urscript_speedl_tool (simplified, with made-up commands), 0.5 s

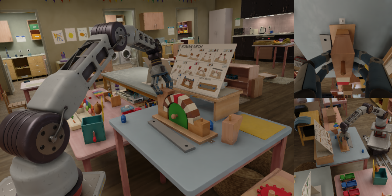R 68 306 1029, 17 95 -26, 85 0 53, 43, tips 18 -29 146, 18 29 147, -18 29 146, -18 -29 146. Base. Camera 472, -3 31 95, 100 9 0

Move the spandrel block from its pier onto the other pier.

speedl(in_tool([-0.012, 0.000, -0.037, 0.00, 0.00, 0.00]), a=5)
rq_move(201)
set_thumb([0.000, 0.027, -0.014])
set_index([0.000, -0.037, -0.023])
set_middle([0.000, -0.036, -0.023])
set_ring([0.000, 0.036, -0.023])
set_base([0.000, 0.000, 0.000])
